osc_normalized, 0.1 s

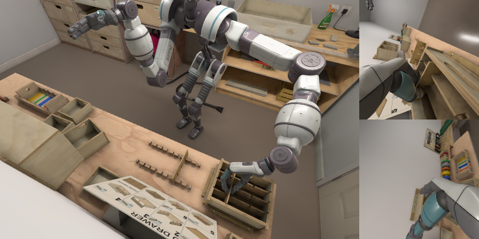R 731 -37 538, 72 69 8, 67 -67 -32, 119, tips 21 -14 152, 30 130 154, 6 130 155. L 640 757 86, 56 17 -81, -31 95 -2, 0, tips 21 -48 153, 30 -68 155, 6 -69 155. Base. Camera 982 757 849, -46 -44 -77, -71 70 3

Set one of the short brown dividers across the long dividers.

[0.000, 0.000, 0.000, 0.000, 0.000, 0.000, -1.00, 0.000, 0.000, 0.000, 0.000, 0.000, 0.000, 0.000, 0.000, 0.000, 0.000, 0.000, 0.000, 0.000, 0.000, 0.000, 1.00, 0.000, 0.000, 0.000, 0.000, 0.000, 0.000, 0.000, 0.000, 0.000, 0.000, 0.000, 0.000]
